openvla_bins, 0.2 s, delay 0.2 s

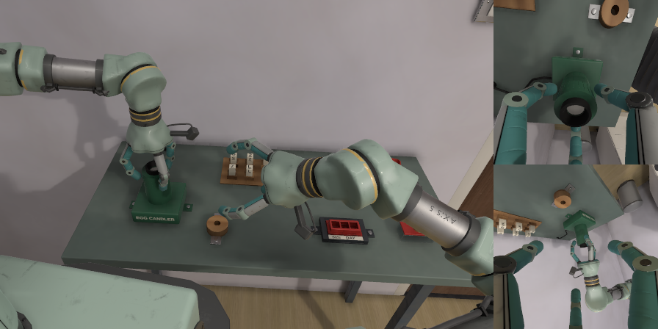R -7 34 635, -67 9 74, -73 -23 -64, 110, tips 0 -63 147, 55 31 147, -54 31 147. L -207 23 789, -4 76 64, 54 56 -63, 65, tips 0 40 146, 35 -20 146, -35 -20 146. Camera 641, 4 -76 -64

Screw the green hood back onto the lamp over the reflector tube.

128 128 128 128 128 128 197 128 128 128 128 128 128 128 128 128 128 128 128 131 70 79 120 128 128 128 128 128 128 128 128 128
